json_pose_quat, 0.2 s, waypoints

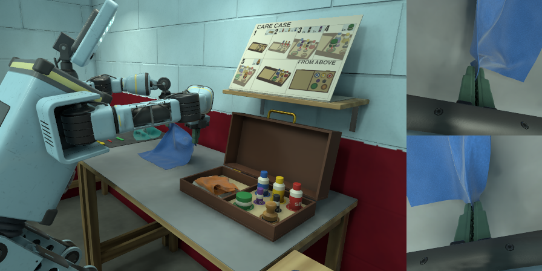R 641 -115 109, 1 15 -99, 100 -3 1, 2. L 661 118 144, 1 -14 -99, -100 2 -1, 2. Base. Camera -246 -1086 477, 67 70 -25, 72 -69 3
{"right": {"position": [0.641, -0.115, 0.109], "rotation": [0.050, -0.717, -0.694, -0.056], "gripper": 0.002}, "left": {"position": [0.661, 0.118, 0.144], "rotation": [0.047, 0.698, -0.713, 0.055], "gripper": 0.002}, "base": [0.000, 0.000, 0.000]}

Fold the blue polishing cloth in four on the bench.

{"right": {"position": [0.623, -0.109, 0.099], "rotation": [0.024, -0.729, -0.679, -0.083]}, "left": {"position": [0.643, 0.124, 0.132], "rotation": [0.024, 0.681, -0.728, 0.076], "gripper": 0.000}}
